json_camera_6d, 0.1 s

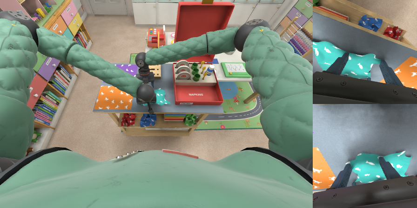R -66 -97 825, 6 73 68, 98 -16 9, 72. L -61 -11 778, -4 20 98, -99 10 -6, 81. Base. Head 0 60. Camera 1452, 0 -49 -87
{"right": {"position": [-0.066, -0.097, 0.825], "rotation": [-0.181, -0.665, 0.725, 0.982, -0.164, 0.094], "gripper": 0.072}, "left": {"position": [-0.061, -0.011, 0.778], "rotation": [0.106, 0.975, -0.194, -0.993, 0.096, -0.063], "gripper": 0.081}, "base": [0.000, 0.000, 0.000], "head": [0.000, 1.051]}

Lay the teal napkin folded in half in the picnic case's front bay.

{"right": {"position": [-0.066, -0.094, 0.831], "rotation": [-0.180, -0.665, 0.724, 0.982, -0.163, 0.094], "gripper": 0.072}, "left": {"position": [-0.061, -0.008, 0.783], "rotation": [0.103, 0.975, -0.196, -0.994, 0.093, -0.059], "gripper": 0.081}, "base": [0.000, 0.000, 0.000], "head": [0.000, 1.051]}
